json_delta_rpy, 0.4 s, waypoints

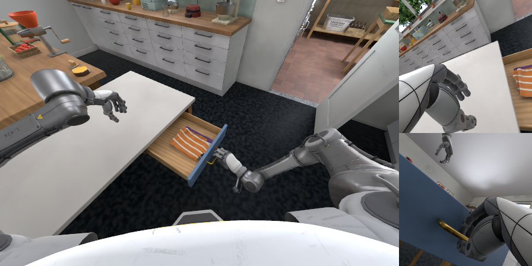R 476 -136 709, 63 49 -60, 48 37 80, 12, tips 17 38 133, 24 64 134, 6 68 135, -11 67 131. L 568 304 1002, 0 0 -100, -98 18 0, 39, tips 14 -23 135, 25 -78 136, 7 -79 135, -11 -79 132. Base. Camera 129 -6 1415, 60 -5 -80, -9 -100 0

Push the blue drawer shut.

{"right": {"position": {"x": 0.1, "y": 0.0, "z": 0.2}, "grip": 0.00, "thumb": {"thumb_x": 2.3, "thumb_y": 24.2, "thumb_z": -8.8}, "index": {"index_x": -1.5, "index_y": -13.1, "index_z": -4.2}, "middle": {"middle_x": 0.2, "middle_y": -9.1, "middle_z": -2.6}, "ring": {"ring_x": 0.0, "ring_y": -4.2, "ring_z": -0.7}}, "left": {"position": {"x": 0.0, "y": 0.5, "z": 0.0}, "rotation": {"roll": 0.0, "pitch": 0.0, "yaw": -0.4}, "thumb": {"thumb_x": -0.2, "thumb_y": 0.2, "thumb_z": 0.0}, "index": {"index_x": 0.0, "index_y": -0.1, "index_z": 0.0}, "middle": {"middle_x": 0.0, "middle_y": -0.1, "middle_z": 0.0}, "ring": {"ring_x": 0.0, "ring_y": -0.1, "ring_z": 0.0}}, "base": {"forward": -0.1, "left": 0.0, "turn_left": 0.0}}
